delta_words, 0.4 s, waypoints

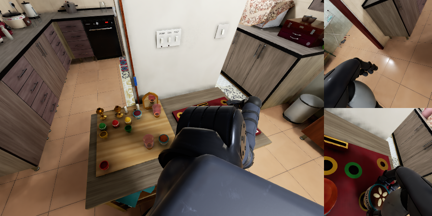R 453 655 565, 0 100 0, 15 0 99, 51, tips 14 13 125, 22 79 125, 4 80 126, -13 73 121, -28 75 110. L -469 429 -212, 0 100 0, 96 0 -29, 96, tips 15 12 123, 21 -106 124, 4 -106 125, -13 -107 122, -28 -104 102. Base. Head -61 47. Camera 726, 0 73 68, 100 0 0

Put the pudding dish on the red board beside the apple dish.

R left 1 down 2 tipaway 0 close 15t500518498i499490499m501493499r500500500l500500500 L near 1 B500500500
